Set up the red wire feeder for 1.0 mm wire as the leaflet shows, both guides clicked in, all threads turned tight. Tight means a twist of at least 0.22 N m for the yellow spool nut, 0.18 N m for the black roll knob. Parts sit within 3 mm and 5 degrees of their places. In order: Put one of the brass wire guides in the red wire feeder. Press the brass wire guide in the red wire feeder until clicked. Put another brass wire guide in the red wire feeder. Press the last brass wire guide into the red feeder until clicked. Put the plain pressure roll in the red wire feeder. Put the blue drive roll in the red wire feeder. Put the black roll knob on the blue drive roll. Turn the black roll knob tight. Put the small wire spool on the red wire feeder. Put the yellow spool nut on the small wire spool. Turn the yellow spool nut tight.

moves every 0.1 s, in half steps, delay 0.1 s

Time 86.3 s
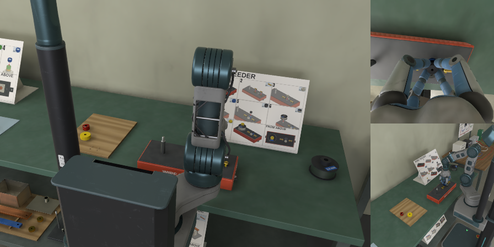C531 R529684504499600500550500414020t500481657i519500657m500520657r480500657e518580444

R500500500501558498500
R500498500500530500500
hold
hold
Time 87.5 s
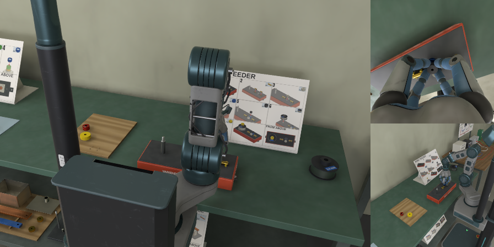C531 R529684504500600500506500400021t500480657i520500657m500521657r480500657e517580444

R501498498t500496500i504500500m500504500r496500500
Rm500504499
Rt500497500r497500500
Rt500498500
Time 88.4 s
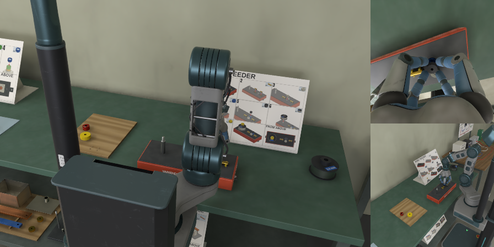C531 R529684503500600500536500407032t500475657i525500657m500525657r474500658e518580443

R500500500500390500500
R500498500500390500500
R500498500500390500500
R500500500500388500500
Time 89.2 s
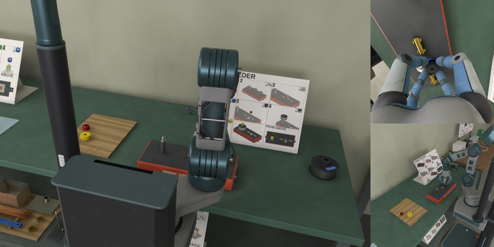C531 R529684503500600500591500540032t500475657i526500657m500525657r474500658e522580443

R500500500500390500500
R500500500500390500500
R500500500500388500500
R500500500500388500500
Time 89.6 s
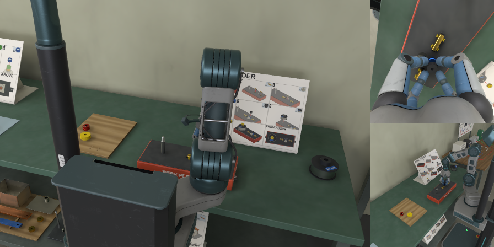C531 R529684503500600500534500594032t500475657i526500657m500525657r474500658e524580443

R500498500500390500500
R500498500500390500500
R500500500500390500500
R500502500500390500500
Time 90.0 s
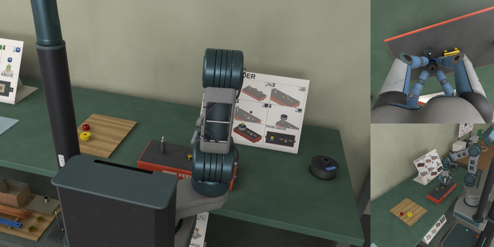C531 R529683503500600500455500589032t500475657i526500657m500525657r474500658e525580442

R500500500500390500500
R500500500501390498500
R500500500501390498500
R500500500500390500500
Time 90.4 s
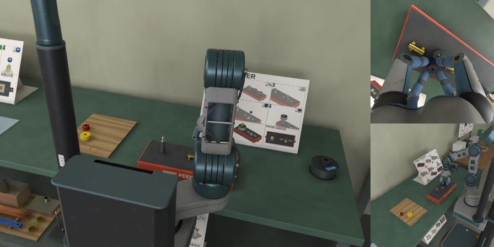C531 R529684503500600500405500530032t500475657i526500657m500525657r474500658e525580442

R500500500500390500500
R500500500500388500500
R499498502501402498500
R500498500501428498500
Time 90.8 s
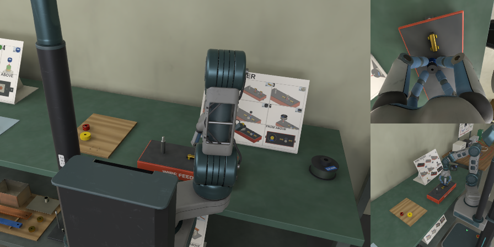C531 R529684503500600500412500452032t500475657i526500657m500525657r474500658e526580442

R500500500500458500500
R500500500500482500500
hold
R500500500
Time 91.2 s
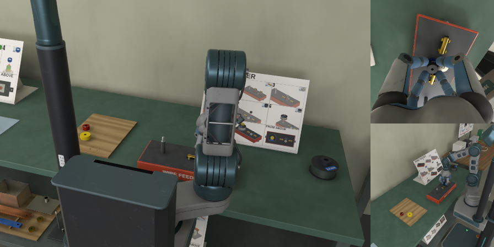C531 R529684504500600500428500430032t500475657i526500657m500525657r474500658e526580442

Rt500504501i491500501m500491501r505500500
hold
Rt500505500i496500500m500496500r505500500
R500500500t500506500m500501500r505500500
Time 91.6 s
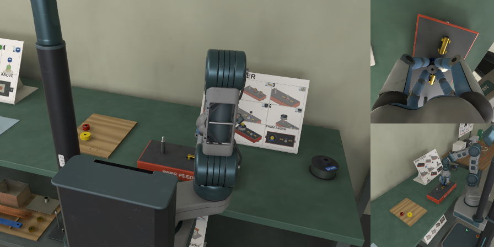C531 R529683503500600500428500430023t500478658i520500659m500521659r478500658e526580442

Rt500502499i496500498m500496498r501500499
Rt500505498i489500496m500489496r507500497
Rt500508495i482500492m500481492r514500493
Rt500512494i479500490m500478490r518500491
R500500500500524500500
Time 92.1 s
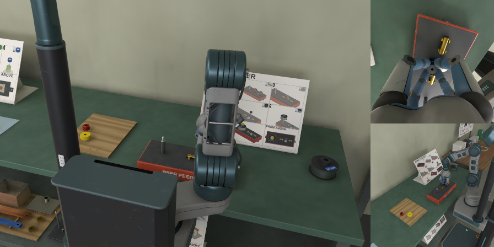C531 R529684503500600500428500431020t500481657i519500658m500520658r480500657e526580442

R500500500500568500500r517500491e505504498
R500500500500598500500i481500490
R500500500500610500500
R499500502500612500500m500480489
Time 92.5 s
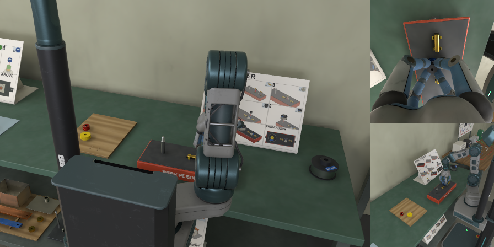C531 R529684503500600500403500475019t500481657i518500658m500519658r480500657e526581442

R502500501500612500500
R502500501500610500500
R501500503500610500500
R502500501500610500500
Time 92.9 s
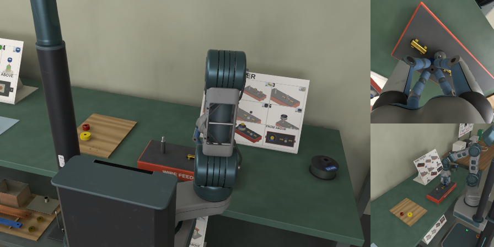C531 R529684503500600500415500553019t500481657i518500658m500519658r481500657e526580442

R502500501500612500500
R502500501500612500500
R502500501500612500500
R502500501500612500500
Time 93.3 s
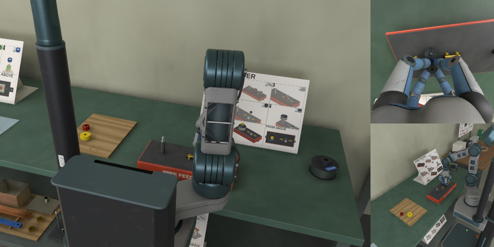C531 R529684503500600500479500598019t500481657i518500658m500519658r481500657e525580442

R502500501500610500500
R502500501500610500500
R502500501500612500500e499500502
R502500501500612500500
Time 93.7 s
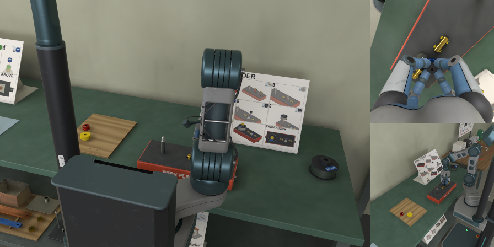C531 R529684503500600500548500588019t500481657i518500658m500519658r481500657e524580443

R502500501500610500500
R502500501500610500500
R502500501500612500500
R503500499500612500500
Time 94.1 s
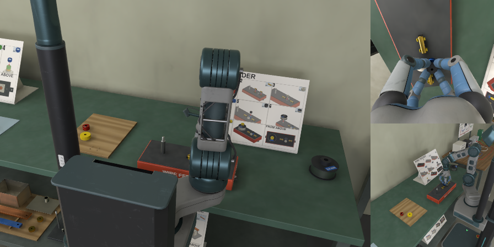C531 R529684503500600500599500516019t500481657i518500658m500519658r481500657e522580443

R502500501500612500500
R502500501500610500500e495500502
R500500500500610500500
R501500498499612502500
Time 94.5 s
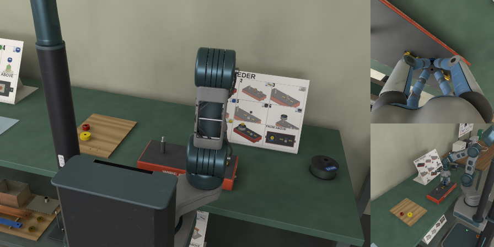C531 R529684503500600500580500440019t500481657i518500658m500519658r480500657e520580443

R500500500499612502500
R500500500500596500500
R500500500500570500500
R500500500500542500500
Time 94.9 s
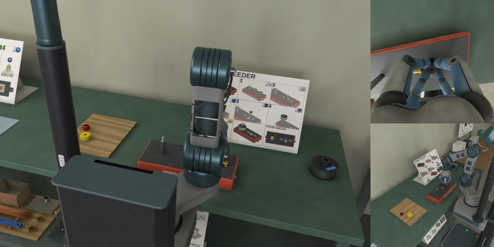C531 R529684503500600500518500402019t500481657i518500658m500519658r481500657e517580444

R500500500500520500500
hold
hold
hold
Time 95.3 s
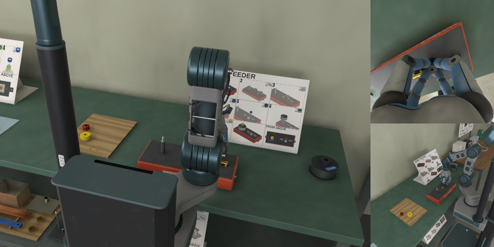C531 R529684503500600500505500400019t500481657i518500658m500519658r481500657e516580444

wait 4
Rt500505498i490500496m500489495r508500496
Rt500501500i499500500m500501500r501500500
Rt500498500i502500500m500502500r498500500
R500502500t500496500i504500500m500504500r496500500
Rt500494499i507500499m500506499r494500499
Rt500494500i507500499m500506499r494500500
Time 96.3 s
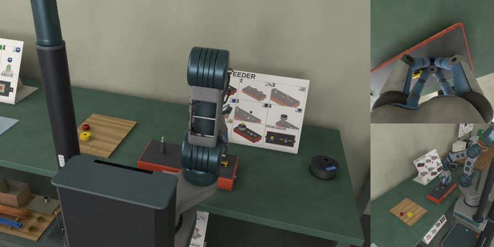C531 R529684503500600500505500400027t500477657i523500658m500523658r477500657e516580444

Rt500497500i504500499m500503499r497500500
Ri501500500m500501500
R500500500500476500500
R500500500500432500500
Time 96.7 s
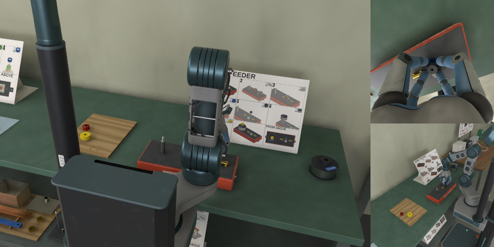C531 R529684503500600500511500401034t500474657i526500657m500527657r473500657e517580444

R500500500500400500500e520500497
R500500500500390500500
R500500500500390500500
R500500500500390500500
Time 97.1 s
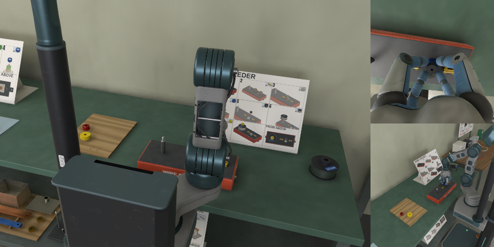C531 R529684503500600500576500435034t500474657i526500657m500527657r473500657e520580444

R500498500500390500500
R500498500500390500500
R500500500500390500500
R500500500500388500500
